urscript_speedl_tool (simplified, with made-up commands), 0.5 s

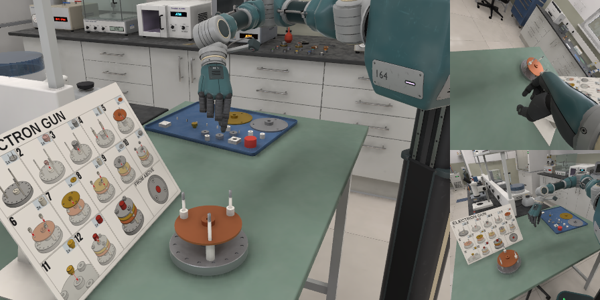R -9 362 959, -1 100 -1, 10 -1 -99, 12, tips 15 28 124, 15 66 126, 7 44 75, -10 40 66, -21 39 60. Base. Camera 523, 0 41 91, 100 1 0

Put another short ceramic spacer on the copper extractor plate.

speedl(in_tool([0.089, -0.214, -0.001, 0.00, 0.00, -0.28]), a=5)
rq_move(224)
set_thumb([0.000, 0.000, 0.000])
set_index([0.000, 0.000, 0.000])
set_middle([0.000, 0.000, 0.000])
set_ring([0.000, 0.000, 0.000])
set_little([0.000, 0.000, 0.000])
set_base([0.000, 0.000, 0.000])
